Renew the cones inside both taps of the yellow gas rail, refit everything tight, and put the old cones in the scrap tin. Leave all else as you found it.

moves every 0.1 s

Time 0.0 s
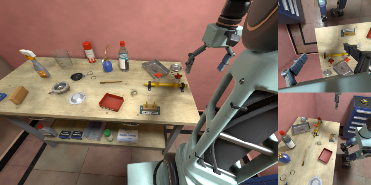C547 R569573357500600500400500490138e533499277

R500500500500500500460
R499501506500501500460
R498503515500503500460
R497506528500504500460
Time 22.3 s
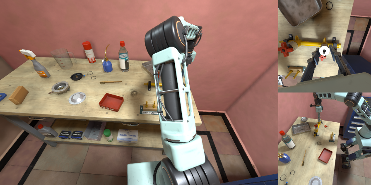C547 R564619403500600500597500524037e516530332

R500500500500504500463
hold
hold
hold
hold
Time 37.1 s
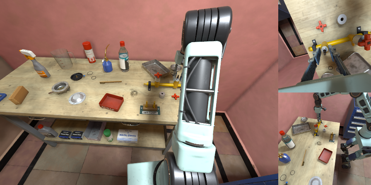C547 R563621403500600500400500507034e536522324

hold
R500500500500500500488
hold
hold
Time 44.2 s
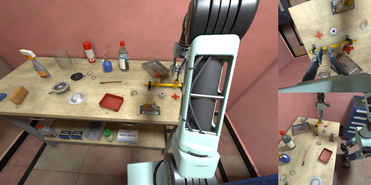C547 R556605395499600499400499507020e533513314

R523503526
R514514515
R506520507
R501518502
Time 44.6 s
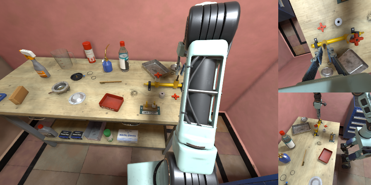C547 R563609403499600499400499507020e536520322

R500512500
R500505500
hold
hold
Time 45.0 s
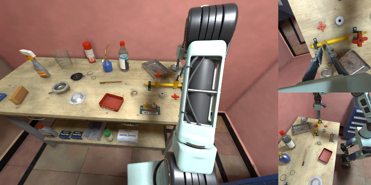C547 R563613403500600500400500507020e536520323

R500500500500500500487
hold
hold
hold
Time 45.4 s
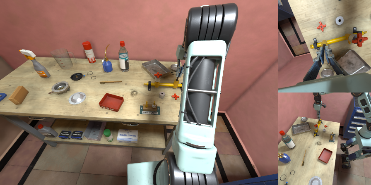C547 R563613403500600500400500507007e536520323

hold
hold
R500500500500500500497
hold
hold
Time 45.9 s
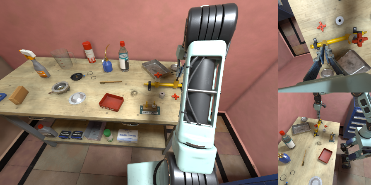C547 R563613403500600500400500507006e536520323

R500491500
R500481500
R500473500501500499500
R500471499502501499500
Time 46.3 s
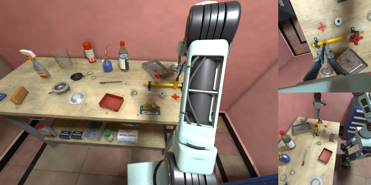C547 R564606403500600500400500507006e536519321

R498469500503502500500
R494470498503502500500
R480479494504502500500
R465488490504502500500
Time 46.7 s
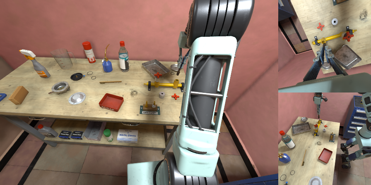C547 R560594402501600506400500510006e533514314

R455494486504503499500
R451498485503503499500
R450500485503502500500
R450500485504502500500
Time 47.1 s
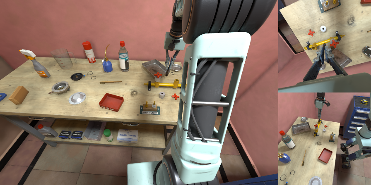C547 R539593396502599511401500513006e526507302

R450500484504503500500
R450499484504503500500
R450500485503502500500
R450500485503502499500
